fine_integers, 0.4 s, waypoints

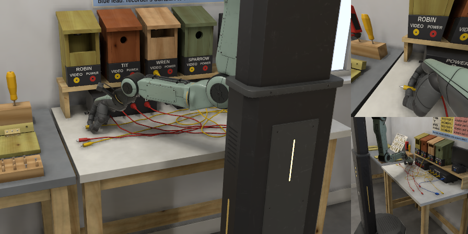R 521 340 5, 2 51 -86, 100 -5 0, 0, tips 23 41 129, 25 66 130, 8 53 86, -13 49 76. Base. Camera -967 624 630, 86 -35 -36, -38 -93 1
52107,33967,452,-19681,-18719,-5433,0,2274,4105,12860,2486,6566,13034,827,5257,8569,-1330,4882,7622,0,0,0

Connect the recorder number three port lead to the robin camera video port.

52081,31881,5092,-21337,-17170,-5959,0,2255,4842,12542,2581,6012,12808,832,5267,7781,-1328,4987,7027,1,-1,-1
